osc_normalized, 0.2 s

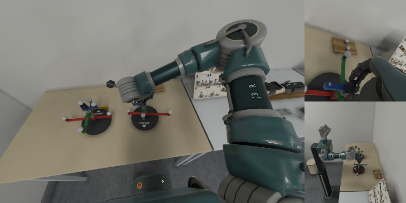R 480 -12 184, 1 0 -100, 86 -52 1, 21, tips 11 27 124, 25 62 125, 5 64 125, -10 43 55, -22 42 50. Base. Head -8 52. Camera 129 -12 629, 61 -8 -79, -14 -99 0

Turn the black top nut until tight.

[-0.006, -0.002, 0.001, 0.004, 0.010, -0.063, 0.52, 0.000, -0.015, 0.000, 0.000, 0.022, 0.001, 0.000, 0.021, 0.001, 0.000, 0.000, 0.000, 0.000, 0.000, 0.000, 0.000, 0.000, 0.000, 0.000, 0.000]
